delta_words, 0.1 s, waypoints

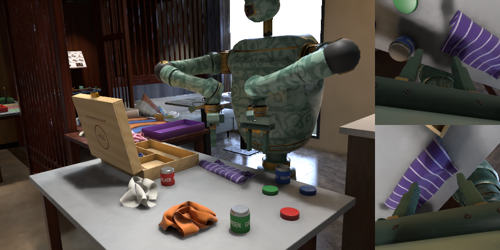R 89 330 1219, -1 100 0, 6 0 100, 65. L 229 321 1057, -1 100 -1, -76 0 65, 50. Base. Camera 437, -1 21 98, 100 5 0

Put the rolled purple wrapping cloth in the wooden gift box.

R right 1 up 6 near 17 cw 15 open 6 L right 6 up 11 near 21 tipaway 1 ccw 6 tipright 1 open 6 B500500500
